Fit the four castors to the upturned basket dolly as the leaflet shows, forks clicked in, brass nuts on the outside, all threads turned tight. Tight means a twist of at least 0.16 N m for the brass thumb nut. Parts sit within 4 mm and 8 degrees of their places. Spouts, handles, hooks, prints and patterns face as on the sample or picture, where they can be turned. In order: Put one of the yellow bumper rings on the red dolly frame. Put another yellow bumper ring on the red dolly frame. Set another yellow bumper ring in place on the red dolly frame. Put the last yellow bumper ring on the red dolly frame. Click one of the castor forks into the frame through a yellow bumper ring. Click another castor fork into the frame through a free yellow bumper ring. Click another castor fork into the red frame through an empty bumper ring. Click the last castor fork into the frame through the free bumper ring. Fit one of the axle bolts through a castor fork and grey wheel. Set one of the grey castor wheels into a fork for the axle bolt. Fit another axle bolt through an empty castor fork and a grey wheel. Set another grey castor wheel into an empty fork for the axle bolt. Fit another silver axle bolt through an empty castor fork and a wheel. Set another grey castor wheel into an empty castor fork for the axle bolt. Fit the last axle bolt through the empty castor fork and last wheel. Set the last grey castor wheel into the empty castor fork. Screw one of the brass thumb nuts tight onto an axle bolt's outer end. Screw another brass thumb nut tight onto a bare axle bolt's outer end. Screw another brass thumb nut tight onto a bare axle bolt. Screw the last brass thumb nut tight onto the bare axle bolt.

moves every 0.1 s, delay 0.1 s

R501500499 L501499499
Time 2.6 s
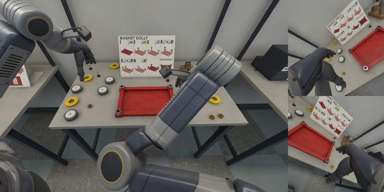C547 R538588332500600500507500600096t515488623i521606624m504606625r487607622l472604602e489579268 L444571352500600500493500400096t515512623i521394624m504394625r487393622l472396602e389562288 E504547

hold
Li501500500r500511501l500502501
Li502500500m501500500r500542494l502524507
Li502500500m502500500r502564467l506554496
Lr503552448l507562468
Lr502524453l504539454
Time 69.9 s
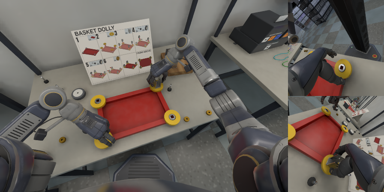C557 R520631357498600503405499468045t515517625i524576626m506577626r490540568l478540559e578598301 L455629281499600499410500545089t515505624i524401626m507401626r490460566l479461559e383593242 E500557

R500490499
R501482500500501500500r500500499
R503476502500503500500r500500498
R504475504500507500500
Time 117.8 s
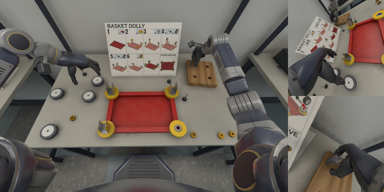C557 R582632401500600500512500599048t515516624i524579625m506579626r490540566l478539560e590594298 L438601339500600500418500442089t515505624i524401626m507401626r490460566l479461559e378573262 E500557

R500501498
Rt500505500i500496500m500495500
Rt500512500i500488500m500488500
Rt501513498i500494499m500494498r500501499l500500499
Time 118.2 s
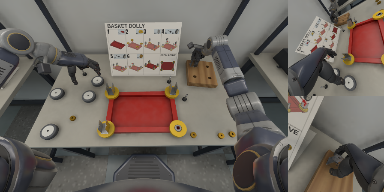C557 R582633400500600500512500599046t515516624i524578625m506578626r490540566l478539560e590594297 L438601339500600500418500442089t515505624i524401626m507401626r490460566l479461559e378573262 E500557

Rt500502500i500498500m500497500r500501500l501500500
Rt500502499i500498499m500497499
Rt502520494i499487497m499486496r500500499l500501499
Rt505539484i498478494m499479492r500500497l500500497
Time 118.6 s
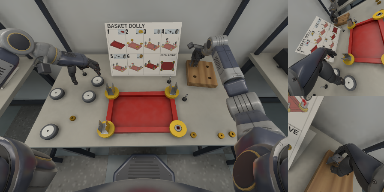C557 R582633400500600500512500599032t515524624i524572625m506571625r490541566l479539559e590594297 L438601339500600500418500442089t515505624i524401626m507401626r490460566l479461559e378573262 E500557

Rt506546476i497475492m499476489
Rr500500497l501501497
Rt506545477r500500497l501501498
Rt505541480i497478492m499478490l501501498
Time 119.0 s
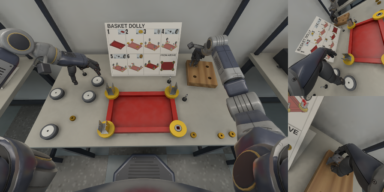C557 R582633400500600500512500599026t515527624i524568625m506568625r490540563l479539556e590594297 L438601339500600500418500442089t515505624i524401626m507401626r490460566l479461559e378573262 E500557

Rt504535485i497481494m499481492r500500497l500500498
Rt503528490i498485496m499485495l500500498
R500498499t502520494i498489497m499489496r500501497l500500498
R500494499t501512497i499493499m499493498r500501497l500501498
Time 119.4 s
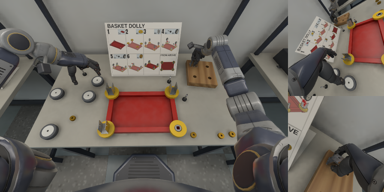C557 R582633400500600500512500599027t515527624i524569625m507568625r490540559l479540554e590594297 L438601339500600500418500442089t515505624i524401626m507401626r490460566l479461559e378573262 E500557

R500488499t500509498i499495499m499494498l500501498
R500481499t500508498i499496499m500495498r499501498
R501477499t501513497i499493499m500493498l500501499
R501480499t502522493i499490497m500490496r499501500
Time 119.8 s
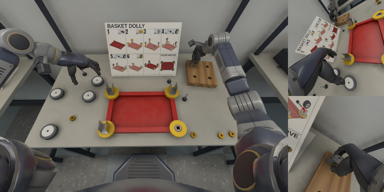C557 R582629400500600500512500599029t515525624i524569625m506568625r490541557l479541551e590593298 L438601339500600500418500442089t515505624i524401626m507401626r490460566l479461559e378573262 E500557

R500485499t503532488i498484495m499485494r500501500
R500492499t503533488i498484495m499484494
Rt503534487i498483495m499483493
hold
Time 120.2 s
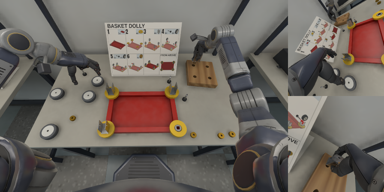C557 R583622401500600500512500599027t515526624i524568625m506568625r490542556l478542551e591590299 L438601339500600500418500442089t515505624i524401626m507401626r490460566l479461559e378573262 E500557

Rt503531488i498484495m499484494
Rt503527491i498487496m500487495r500501499
Rt503524493i498488497m500488496e507491500
Rt502522493i499489497m500489496e514484499
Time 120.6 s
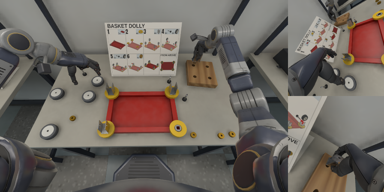C557 R583623401500600500512500599027t514526624i523568625m506568625r490543556l478542551e591590299 L438601339500600500418500442089t515505624i524401626m507401626r490460566l479461559e378573262 E500557

R500498499t502520495i499490498m499490497e515480500
Rt502518495i499491498m499491497e513480500
Re512479500
Re510479501
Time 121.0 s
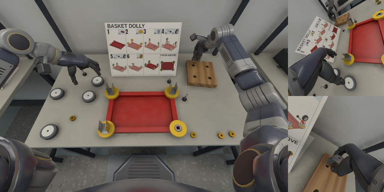C557 R582623401500600500512500599028t515525624i524568625m506568625r490543556l478542551e597583299 L438601339500600500418500442089t515505624i524401626m507401626r490460566l479461559e378573262 E500557

Rt502519495e508478502
Rt502522494i499489497m500489496e507477502
Rt502523493e505478502
Re504477501
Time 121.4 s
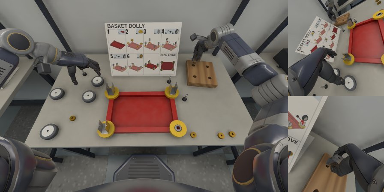C557 R582623401500600500512500599028t515526624i523568625m506568625r490543556l478542551e602573299 L438601339500600500418500442089t515505624i524401626m507401626r490460566l479461559e378573262 E500557

Rt502522493e502479502
Rt502521494
hold
R500499499
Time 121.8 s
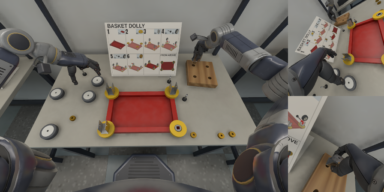C557 R582622401500600500512500599028t515526624i524568625m506568625r490543556l478542551e603565299 L438601339500600500418500442089t515505624i524401626m507401626r490460566l479461559e378573262 E500557

hold
hold
R498497494500498500500
R496495489500496500500
R494491482500492500500
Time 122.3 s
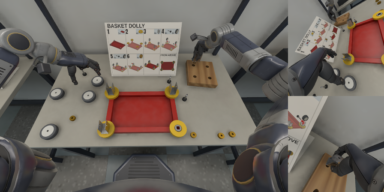C557 R582622400500600500511500599028t515526624i524568625m506568625r490543556l478542551e604565298 L438601339500600500418500442089t515505624i524401626m507401626r490460566l479461559e378573262 E500557

R491487475500488500500e516495485
R488483468501485500500e520494479
R486482464500483500500e520495476
R485481462500482500500
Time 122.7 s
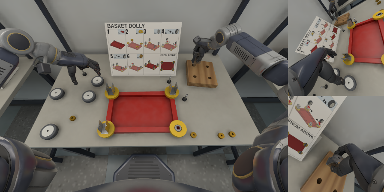C557 R578617390500600500495500600028t515526624i524568625m506568625r490543556l478542551e611564291 L438601339500600500418500442089t515505624i524401626m507401626r490460566l479461559e378573262 E500557

R485481461500481500500
R484483461499481500500
R484486461499482500500e512500479
R484490460499482501500e511500479
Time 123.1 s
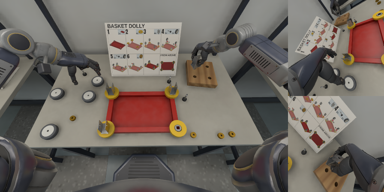C557 R572610374501600500467500595028t515526624i524568625m506568625r490543556l478542551e619563281 L438601339500600500418500442089t515505624i524401626m507401626r490460566l479461559e378573263 E500557

R484494459499481501500
R483497459500481500500
R483499458500482500500
R483499458499482501500e505507483
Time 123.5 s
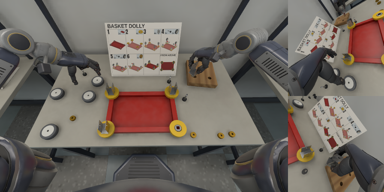C557 R565607356501600501443500582028t515526624i524568625m506568625r490543556l478542551e623565271 L438601339500600500418500442089t515505624i524401626m507401626r490460566l479461559e378573263 E500557

R484499458499481500500e505505483
R484500458499481500500e503506486
R483500458499482501500e502507487
R483501459500482501500e501507488
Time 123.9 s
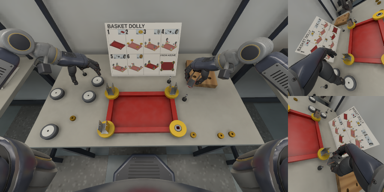C557 R557607338501600500422500563028t515526624i524568625m506568625r490543556l478542551e625568263 L438601339500600500418500442089t515505624i524401626m507401626r490460566l479461559e378573263 E500557

R483503459500482500500e501508488
R484506459499482500500e500509490
R484507459499482500500e500508491
R484508459500481500500e500508491
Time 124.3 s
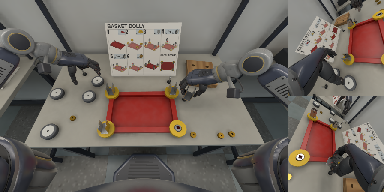C557 R550609321500600500408500539028t515526624i524568625m506568625r490543556l478542551e626571257 L438601339500600500418500442089t515505624i524401626m507401626r490460566l479461559e378573263 E500557

R484509460500482500500e499509492
R485510462499483500500e499509494
R486511465499484500500e499509496
R489513472500488500500e499507496
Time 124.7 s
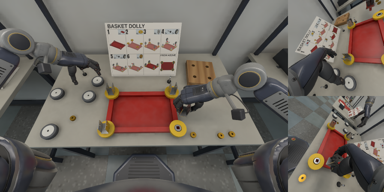C557 R543613304500600500401500513028t515526624i524568625m506568625r490543556l478542551e626575253 L438601340500600500418500442089t515505624i524401626m507401626r490460566l479461559e378573263 E500557

R493513481500492500500
R496511489500495500500
R498508495
hold
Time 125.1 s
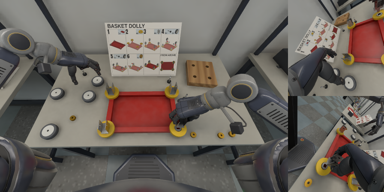C557 R540619295500600500400500499028t515526624i524568625m506568625r490543556l478542551e625578251 L438601340500600500418500442089t515505624i524401626m507401626r490460566l479461559e378573263 E500557

hold
hold
Rm499490497
R501500499
hold
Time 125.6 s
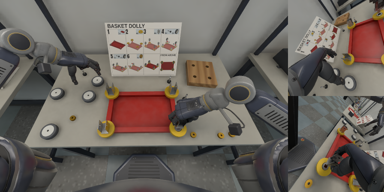C557 R539620295500600500400500499028t515526624i524568625m506568625r490543556l478542551e625579251 L438601340500600500418500442089t515505624i524401626m507401626r490460566l479461559e378573263 E500557

Rt502520494
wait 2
R501501499i499490497
R502503498500499501500
R503505496
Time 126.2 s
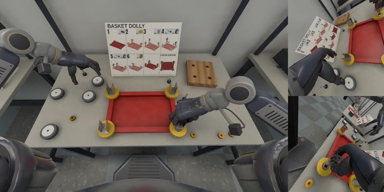C557 R540620294500600500400500499028t515526624i524568625m506568626r490543556l478542551e625579250 L438601340500600500418500442089t515505624i524401626m507401626r490460566l479461559e378573263 E500557

R504507495500499501500
R503508496t502522493i498488497m500489496
R502508498t502523493
R501507499
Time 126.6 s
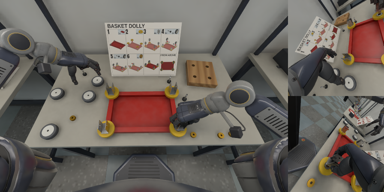C557 R541623293499600500400499497028t515526624i524568625m506568626r490543556l478542551e625581247 L438601340500600500418500442089t515505624i524401626m507401626r490460566l479461559e378573263 E500557

R501506499
R500504499
R500502499
hold
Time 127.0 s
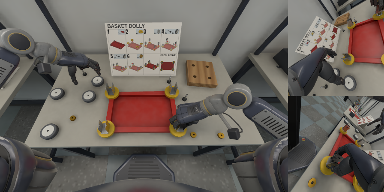C557 R541626293499600500400499497027t515526624i523568625m506568626r490543556l478542551e624582246 L438601340500600500418500442089t515505624i524401626m507401626r490460566l479461559e378573263 E500557

hold
hold
Rt502522493
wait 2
R500501499t503533488i498483495m499484494r500500501
R500502499t505541481i498478492m499479491
R500505499t505542481
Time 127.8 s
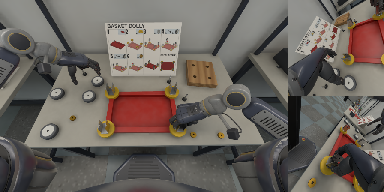C557 R541627293499600500400499497027t515526624i523568625m506568626r490543556l478542551e624582246 L438601340500600500418500442089t515505624i524401626m507401626r490460566l479461559e378573263 E500557

R500507499i497477492m500479491
R500509499t505540482i497478492r500500499
R500509499t504536485i497481494m499481492
R500509499t504531488i498484495m498484494
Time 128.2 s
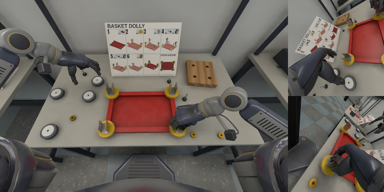C557 R541630293499600500400499497026t514526624i524567625m508568626r490543556l478542551e624584245 L438601340500600500418500442089t515505624i524401626m507401626r490460566l479461559e378573263 E500557

R500508499t503527491i498486496m498486495
R500511499t503525492i498487497m499488496
R501514499t503524493i499488497
R501516499t503528491i498487496m500486495
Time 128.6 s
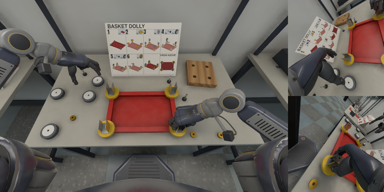C557 R541632294499600501400499498027t514525624i524567625m506567625r490543556l478542551e623585245 L438601340500600500418500442089t515505624i524401626m507401626r490460566l479461559e378573264 E500557

R501517499t504536486i498483494m499483493r499500500
R502518498t505540483i497481494m499482492
R502519498t505545480i497480493m498480491
Rt506547477i497479492m499479490
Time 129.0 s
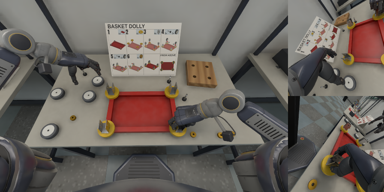C557 R541632294498600502400498498026t515524624i524565625m507566624r490543555l478542551e623586244 L438601340500600500418500442089t515505624i524401626m507401626r490460566l479461559e378573264 E500557

R501500500500500500500i497479492m499479491 L501500500
hold
Rm497478490
hold
